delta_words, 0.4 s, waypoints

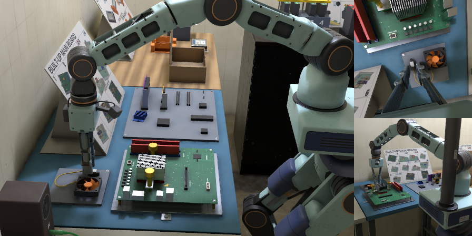R -211 689 1001, 0 100 -1, -1 -1 -100, 22. Base. Camera 727, 2 48 88, 100 -3 0

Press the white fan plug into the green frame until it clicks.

R down 7 tipaway 0
